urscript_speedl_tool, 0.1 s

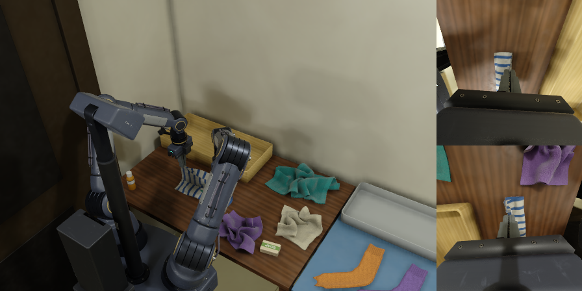R -37 1257 1342, 0 100 0, -57 0 -82, 2. L -216 1255 1452, 0 100 0, 57 0 82, 2. Base. Camera 1376, -3 63 78, 100 5 0

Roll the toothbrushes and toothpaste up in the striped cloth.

speedl(in_tool([0.008, 0.018, -0.029, 0.00, 0.00, 0.00]), a=5) # right
rq_move(255) # right
speedl(in_tool([0.003, -0.011, -0.031, 0.00, 0.00, 0.00]), a=5) # left
rq_move(255) # left
set_base([0.000, 0.000, 0.00])
